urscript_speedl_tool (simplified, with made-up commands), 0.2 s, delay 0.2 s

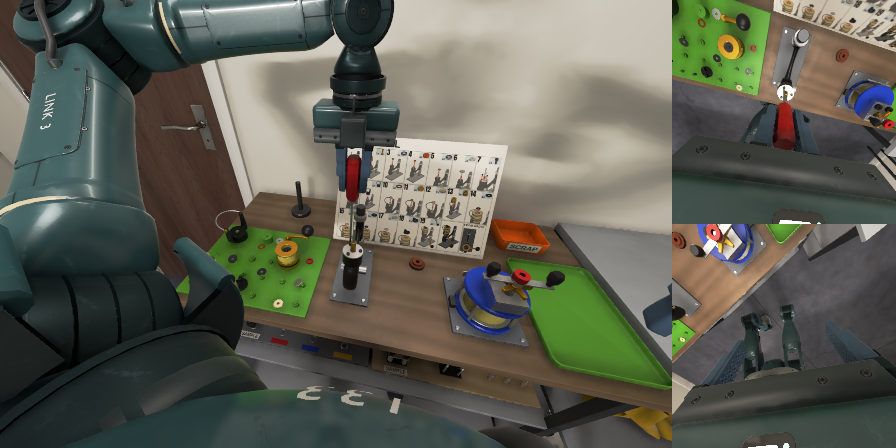R 296 165 52, 0 100 0, 80 0 -60, 110. L 28 195 336, 1 100 0, 98 -1 -18, 23. Base. Head 37 40. Camera 482, 0 64 77, 100 0 0

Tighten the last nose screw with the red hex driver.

right: speedl(in_tool([0.000, 0.000, 0.000, 0.00, 0.00, 0.00]), a=5)
right: rq_move(0)
left: speedl(in_tool([-0.003, 0.000, -0.001, 0.00, 0.03, -1.87]), a=5)
left: rq_move(254)
set_base([0.000, 0.000, 0.00])
set_head([0.00, 0.00])
